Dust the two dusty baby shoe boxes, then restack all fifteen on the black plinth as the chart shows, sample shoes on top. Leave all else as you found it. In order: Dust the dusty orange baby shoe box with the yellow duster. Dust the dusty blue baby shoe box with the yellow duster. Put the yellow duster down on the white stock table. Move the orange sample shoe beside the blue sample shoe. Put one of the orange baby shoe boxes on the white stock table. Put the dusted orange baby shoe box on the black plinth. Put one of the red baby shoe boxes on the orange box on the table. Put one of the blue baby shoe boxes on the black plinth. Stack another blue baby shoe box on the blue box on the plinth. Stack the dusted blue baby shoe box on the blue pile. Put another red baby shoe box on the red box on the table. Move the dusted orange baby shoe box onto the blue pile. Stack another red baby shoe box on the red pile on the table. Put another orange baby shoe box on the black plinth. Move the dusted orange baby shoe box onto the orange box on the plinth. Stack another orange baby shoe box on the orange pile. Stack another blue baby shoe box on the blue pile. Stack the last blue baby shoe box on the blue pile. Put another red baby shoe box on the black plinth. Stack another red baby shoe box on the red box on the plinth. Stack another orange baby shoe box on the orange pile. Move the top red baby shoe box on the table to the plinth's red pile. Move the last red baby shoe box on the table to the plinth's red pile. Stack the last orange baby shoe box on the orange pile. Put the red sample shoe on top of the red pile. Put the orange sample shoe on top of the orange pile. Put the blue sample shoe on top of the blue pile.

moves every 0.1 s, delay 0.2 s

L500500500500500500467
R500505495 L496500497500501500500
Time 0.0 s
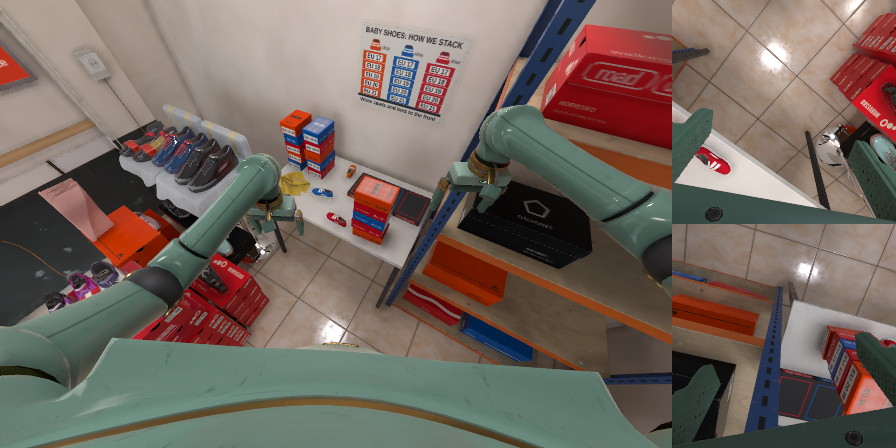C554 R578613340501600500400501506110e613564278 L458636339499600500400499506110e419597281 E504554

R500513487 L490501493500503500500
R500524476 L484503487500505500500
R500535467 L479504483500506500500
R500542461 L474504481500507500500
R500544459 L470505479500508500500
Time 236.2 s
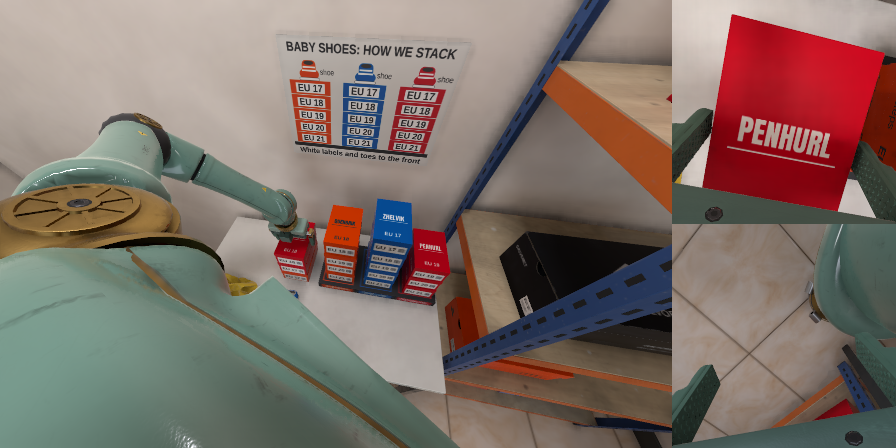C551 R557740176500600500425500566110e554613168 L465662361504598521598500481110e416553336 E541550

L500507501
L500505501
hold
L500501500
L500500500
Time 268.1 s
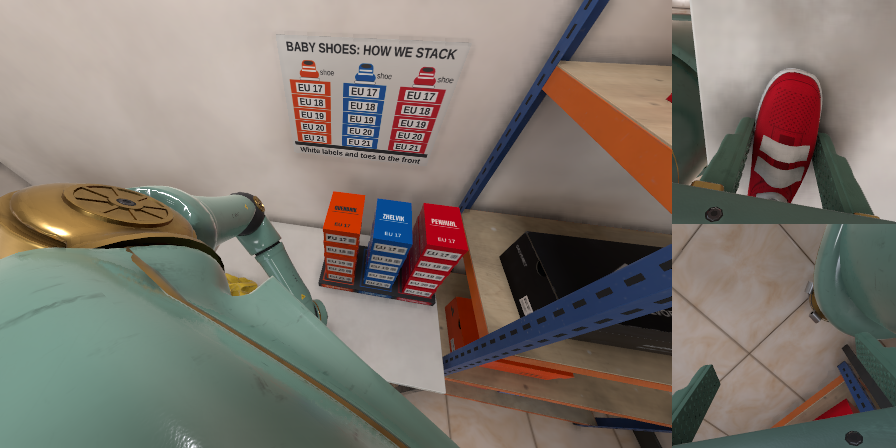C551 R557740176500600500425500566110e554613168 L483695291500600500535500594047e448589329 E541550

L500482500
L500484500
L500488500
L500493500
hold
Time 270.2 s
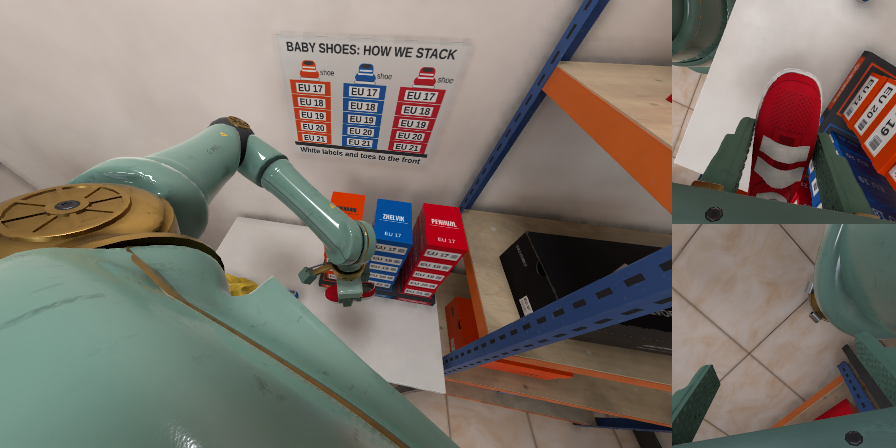C551 R557740176500600500425500566110e554613169 L507630306500600500487500599047e452553347 E541550

L533457519500481500500
L540468524500478500500
L547482528500475500500
L551491530500472500500
L552496530501471500500
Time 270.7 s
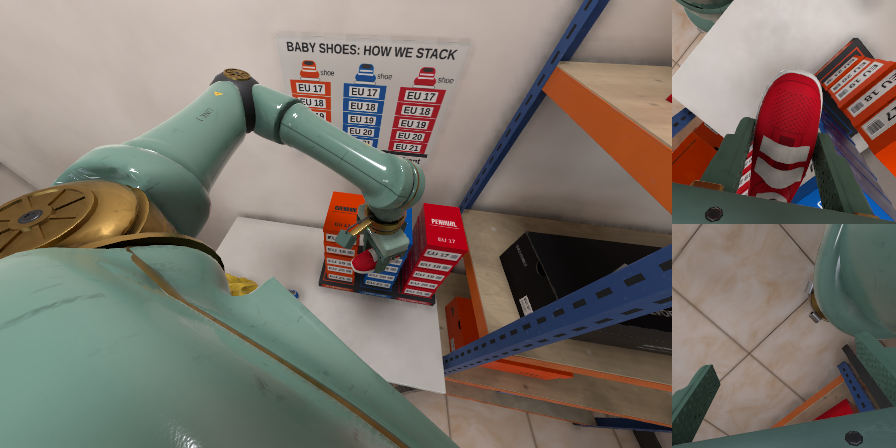C551 R557740176500600500425500566110e554613169 L525608316500600500455500589047e464539348 E541550

L552497530501471499500
L552497531501471499500
L552497531501471499500
L552499531501471499500
L549503529501472499500
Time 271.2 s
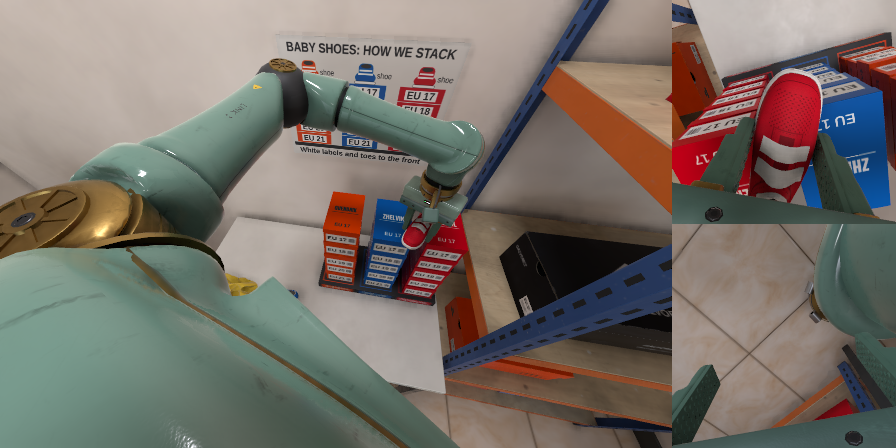C551 R557740176500600500425500566110e554613169 L552606332499600499416499554047e485537342 E541550

L536513522502480499500
L521522513502488499500
L509523507501494499500
L502518503501498499500
L500511501
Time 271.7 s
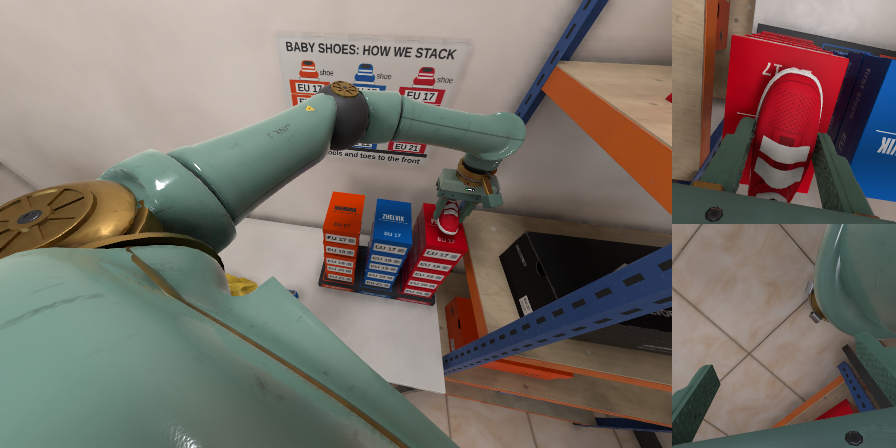C551 R557740176500600500425500566110e553613169 L571612343499600499402499519047e502543332 E541550

L500506501501500500523
L500504500
hold
hold
hold
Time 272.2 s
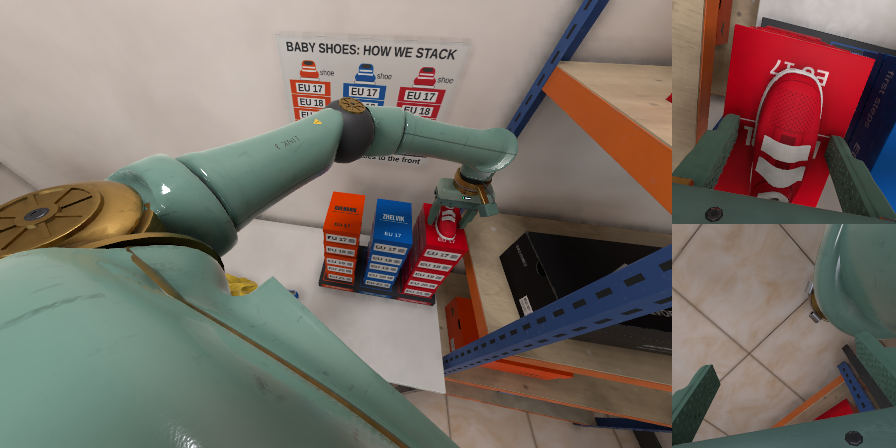C551 R557740176500600500425500566110e553613169 L571616344499600500402499519070e502545331 E541550

hold
L500491499
L499481499
L497468499
L492461498499500500506
L478464492
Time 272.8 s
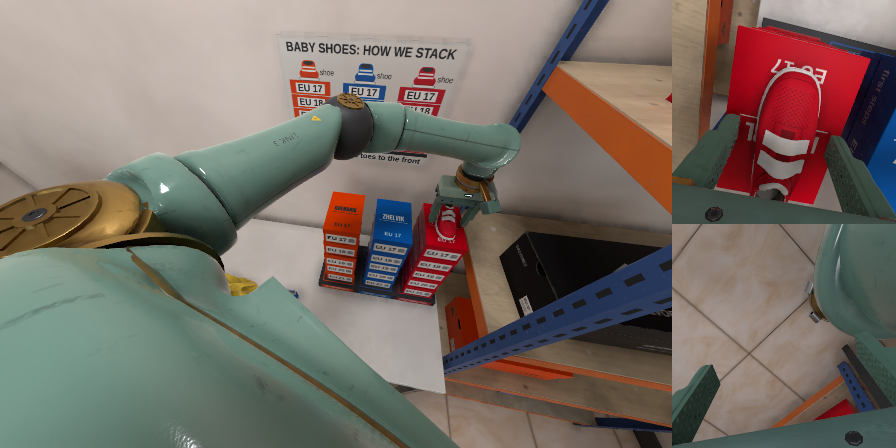C551 R557740176500600500425500566110e553613169 L571611344500600500402500519070e501541333 E541550

L463474486498500501500e463474521
L453485482497500501500
L449495480496500501500
L448502480496500501500
L448507480496500502500
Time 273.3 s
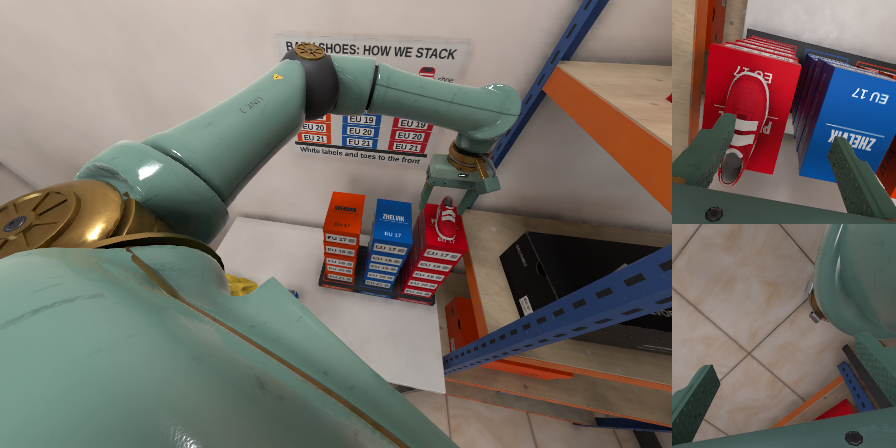C551 R557740176500600500425500566110e554613168 L553597336500600497402501519076e482530343 E541550

L450514481496500502500
L453520482496500502500
L454525482496500501500
L454527482497500501500
L455528482497500501500
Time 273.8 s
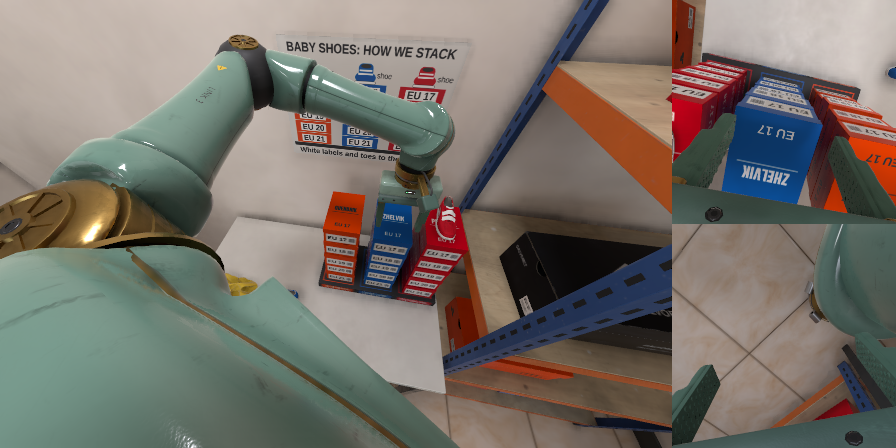C551 R557740176500600500425500566110e554613168 L529603328499600492402500519076e460533348 E541550

L456528482497500501500
L457529483497500501500
L457529483497500501500
L457529483497501501500
L457529483497500501500
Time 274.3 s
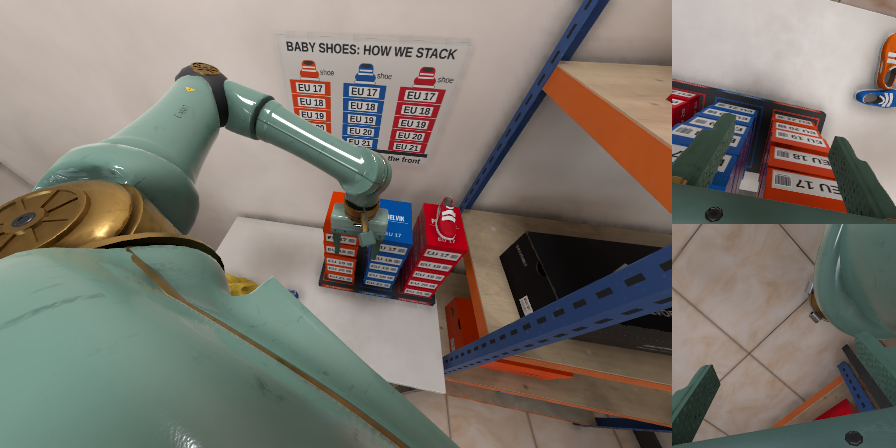C551 R557740176500600500425500566110e554613168 L506619319498599487402500519076e441542347 E541550

L457529484497500501500
L458530484
L460532484498500501500
L462534485497500501500
L463535486
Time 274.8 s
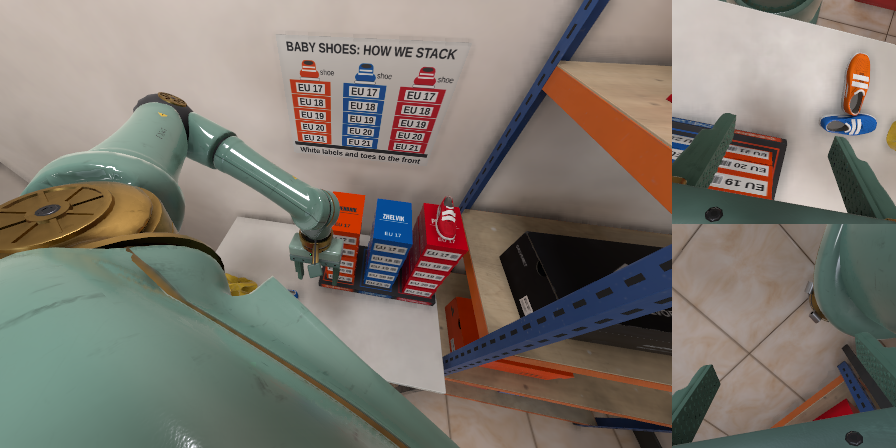C551 R557740176500600500425500566110e554613168 L483635310497598483402500519076e423550340 E541550

L463536486498500500500
L463536486498500500500
L464536486498500500500
L463536485498500500500
L464535486498500500500
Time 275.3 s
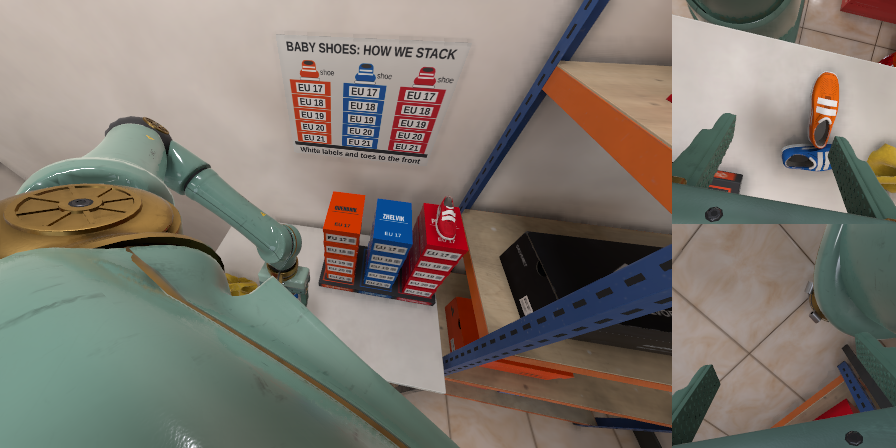C551 R557740176500600500425500566110e554613168 L463654302496598479402500519076e414555335 E541550

L469530488
L477523491499500500500
L487512495
hold
hold
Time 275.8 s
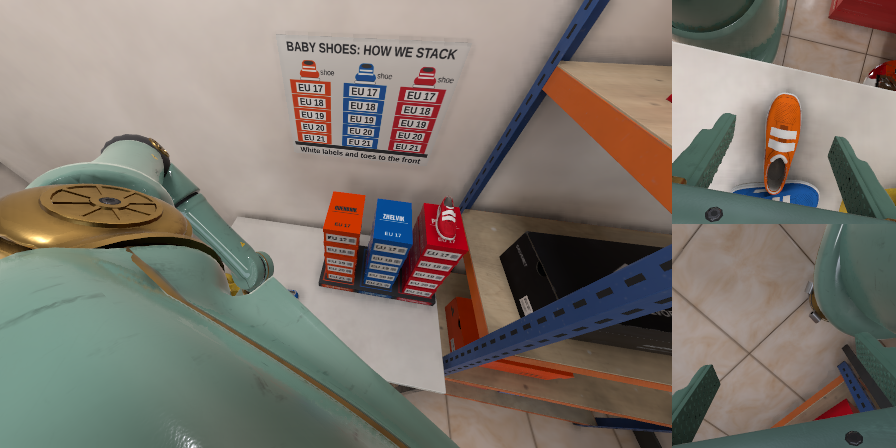C551 R557740176500600500425500566110e554613168 L447670296495597476402500519076e412560332 E541550

hold
L500500500
hold
L501505505
L502514514500498500500
L503525521500497500500
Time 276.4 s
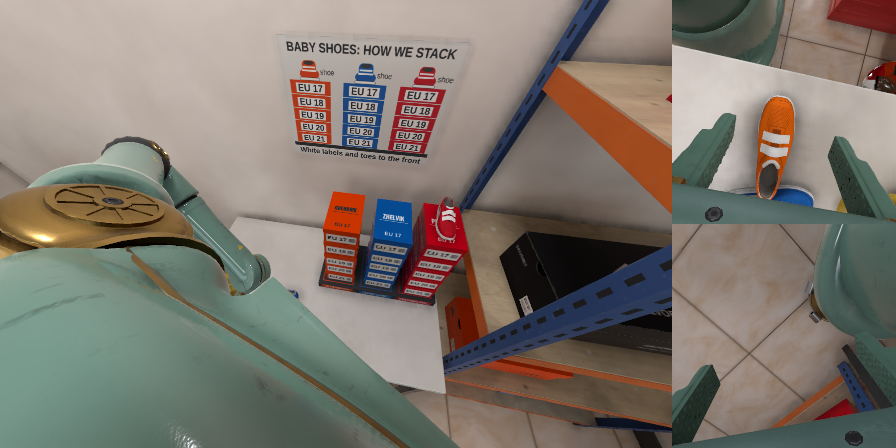C551 R557740176500600500425500566110e554613169 L447672297495597476402500519076e412560332 E541550

L504536525500497500500
L504540520500498500500e520526500
L502537508e515527495
L499528498
L499519497
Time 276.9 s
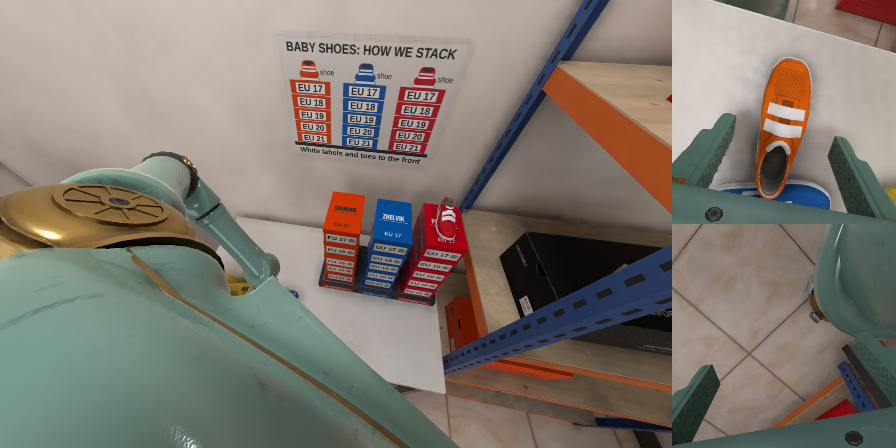C551 R557740176500600500425500566110e554613169 L448689306496597475401500515076e422571333 E541550

L500511498
L500506499
L500504499
hold
hold
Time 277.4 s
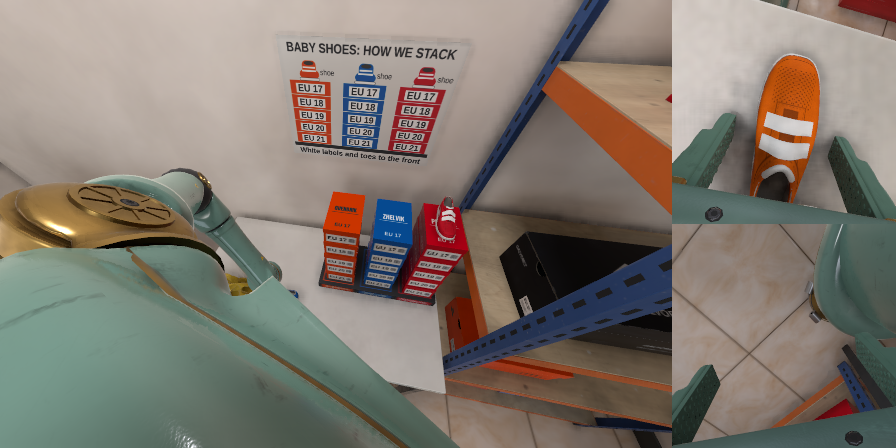C551 R557740176500600500425500566110e554613169 L448696305496597475401500515076e425576331 E541550

hold
L499499500500499500491
hold
L500500500500500500500
L500500500500500500491
hold
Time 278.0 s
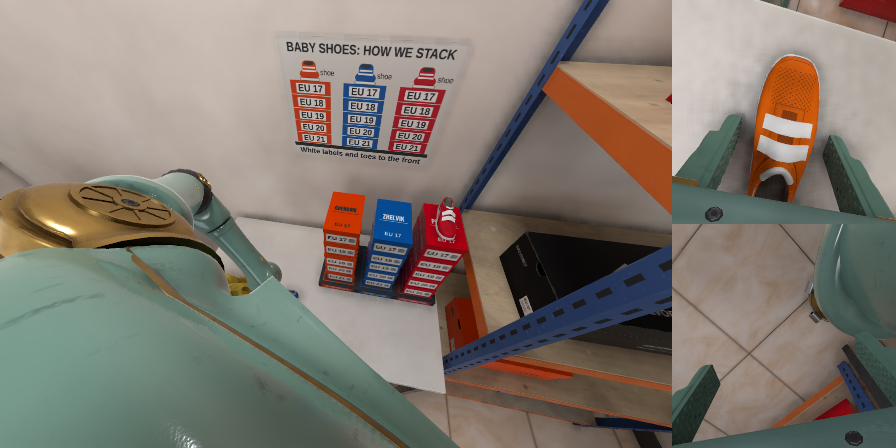C551 R557740176500600500425500566110e554613169 L448696305496597475401500514067e424576331 E541550

L500499500500500500491
hold
L500500500500500500491
hold
L500500500500500500493
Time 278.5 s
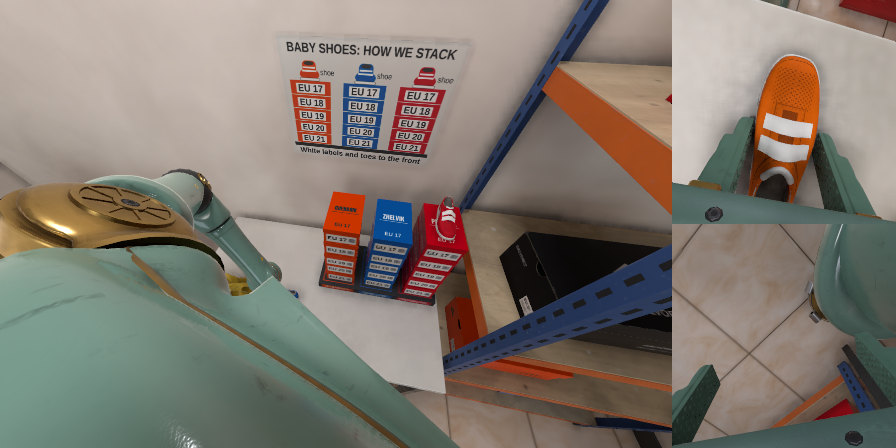C551 R557740176500600500425500566110e554613169 L448696305496597475401500514044e424576331 E541550

L500498500
L500493500
L500487500
L500483500
L500483500
L501486500
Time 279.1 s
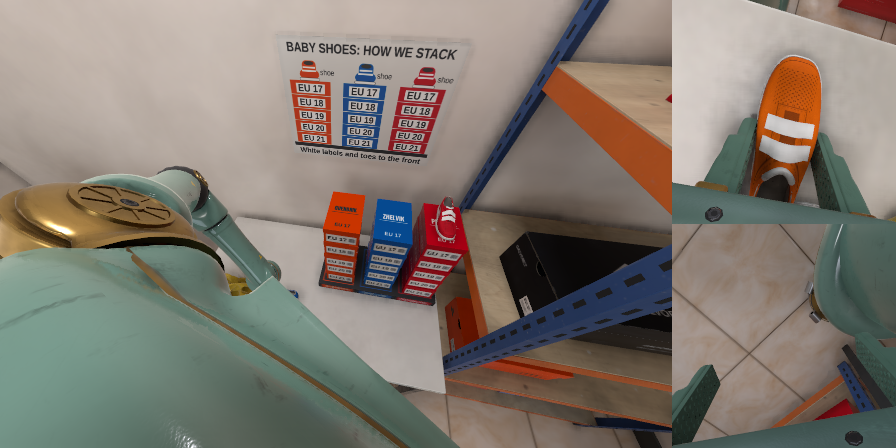C551 R557740176500600500425500566110e554613169 L448691305496597476401500514043e421573332 E541550

L500490500
hold
hold
hold
L501488500
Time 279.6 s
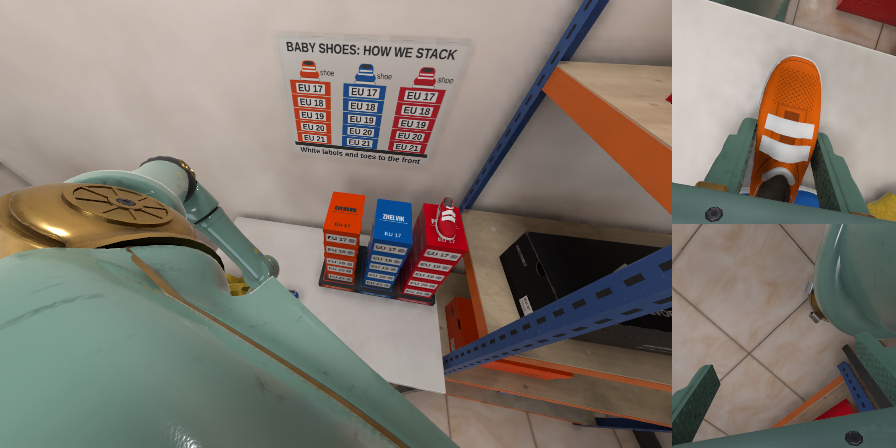C551 R557740176500600500425500566110e554613169 L448687305497597475401500514043e419570332 E541550

L502474500
L508460501
L515452501
L522449502
L527451503
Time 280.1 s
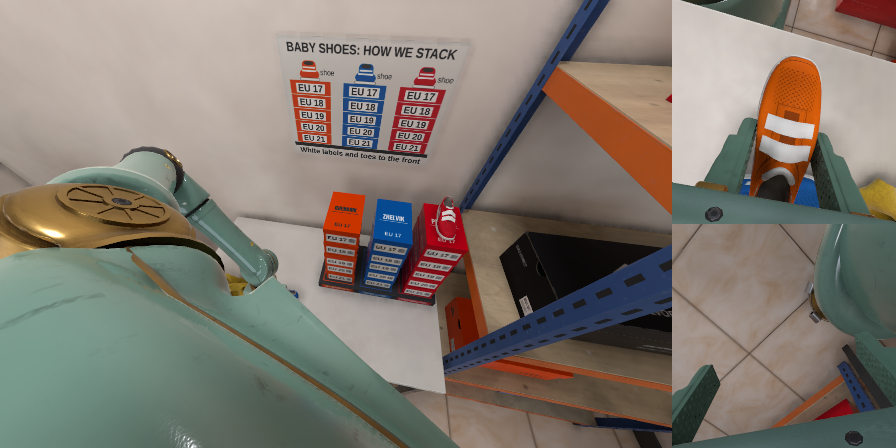C551 R558740176500600500425500566110e554613169 L451674305497597476401500514043e413560332 E541550

L529451505499501501500
L529451506
L528451507
L527450508
L526450509500501500500e505486506
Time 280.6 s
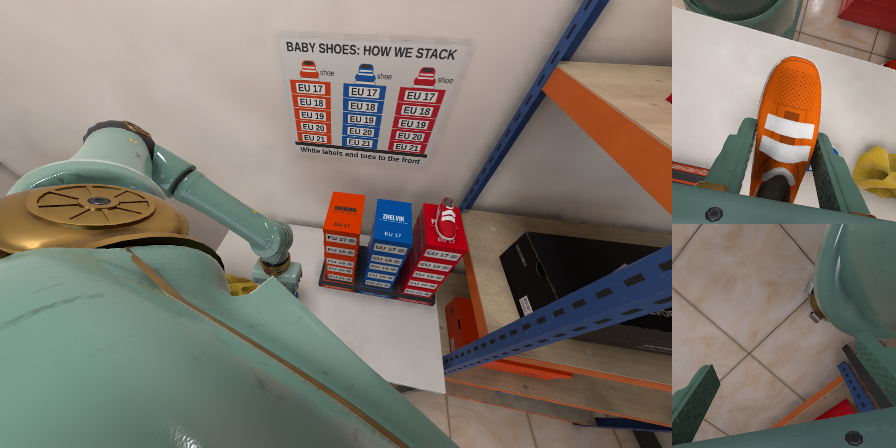C551 R557740176500600500425500566110e554613169 L466645308496597476401500515043e410551333 E541550

L525450510e508487507
L525450512e510487508
L525450514
L527454518
L530460523499501501500
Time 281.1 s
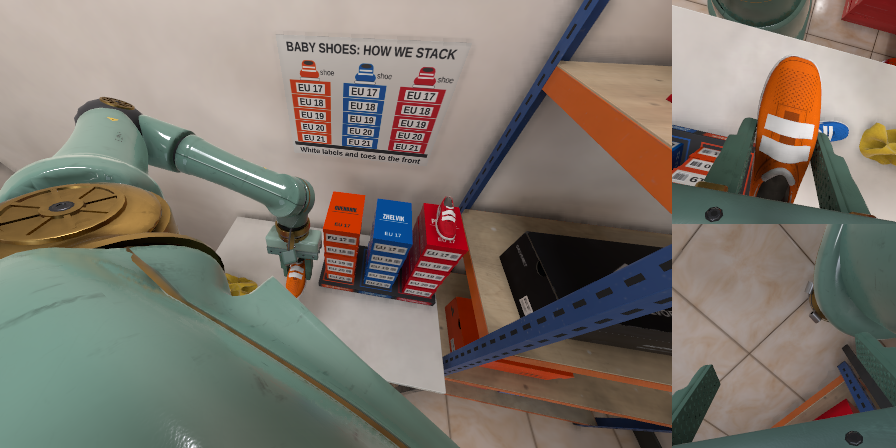C551 R557740176500600500425500566110e554613169 L478621313496597476401500516043e413544336 E541550

L533473532
L535485540500501500500
L533493546
L528496549
L523498552501501500500
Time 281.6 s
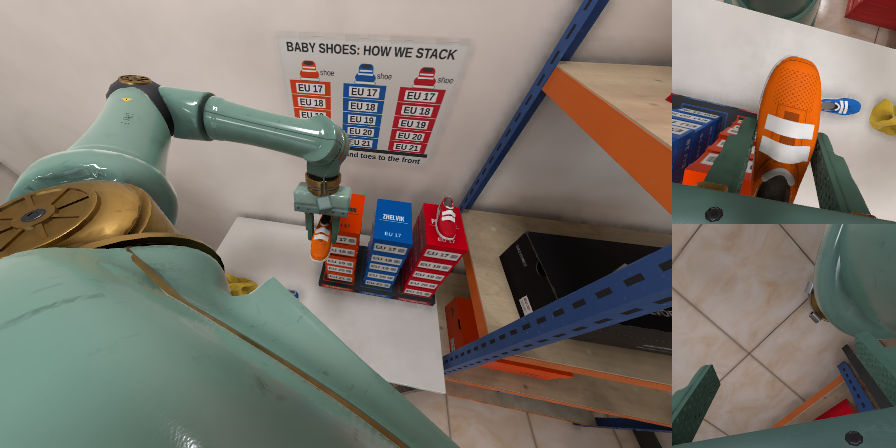C551 R557740176500600500425500566110e553613169 L495606329495597475402500518043e428541343 E541550

L519501551
L513512540
L507522525
L502522513
L500516505501500499500
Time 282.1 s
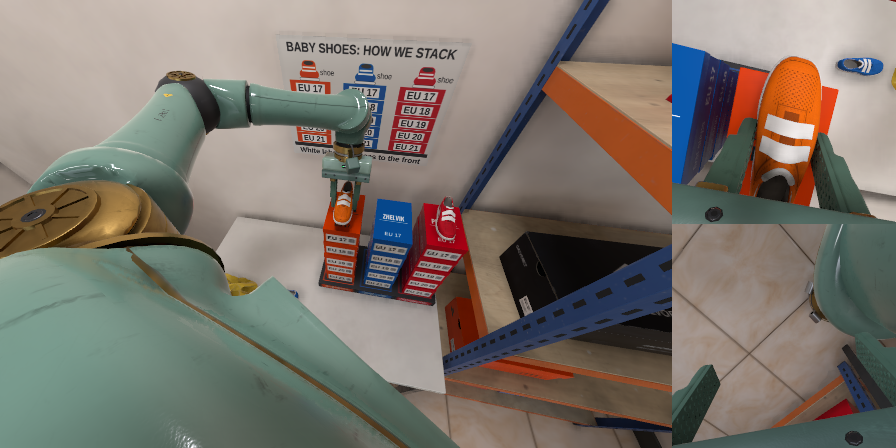C551 R557740176500600500425500566110e553613169 L504609353495597475402499519043e440543346 E541550

L500510500
L500506500500500500526
L500503500500500500500
hold
hold
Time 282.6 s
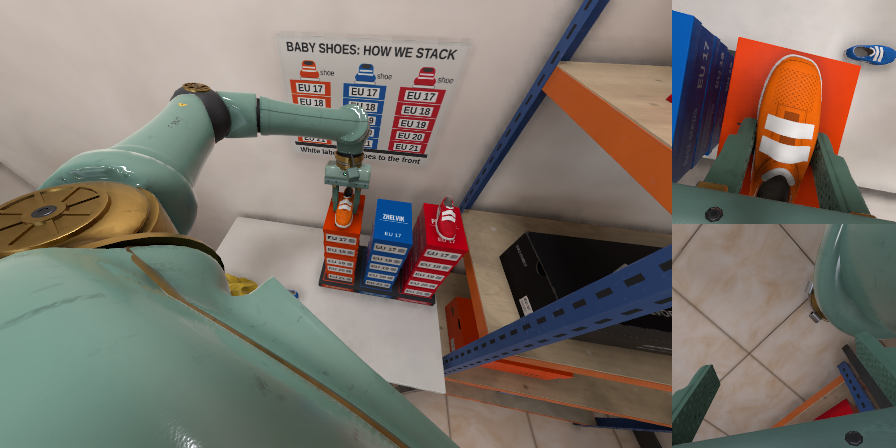C551 R557740176500600500425500566110e554613169 L505616356495597475402500519063e441546347 E541550

hold
hold
L500492500
L499482500
L498469499500501500500
L496461498501503500507
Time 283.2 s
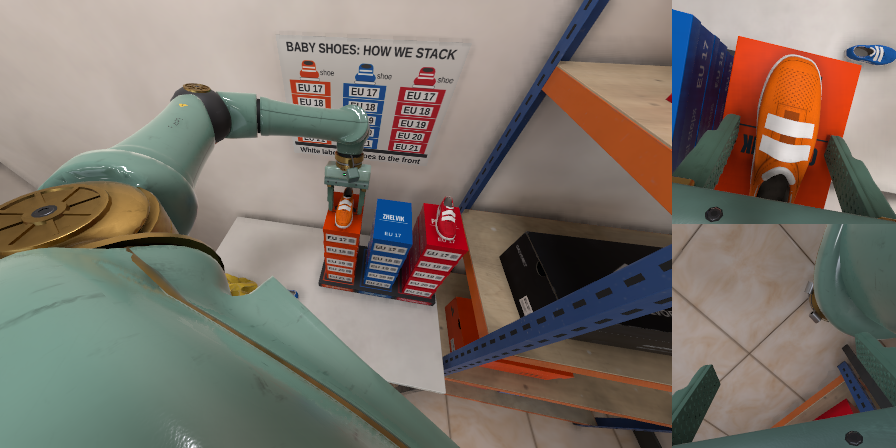C551 R557740176500600500425500566110e554613169 L505612356495597475402500519069e441544346 E541550

L487464495501508500500
L477472491502514500500
L471485489502517500500
L469494488502518499500
L469499488502518499500
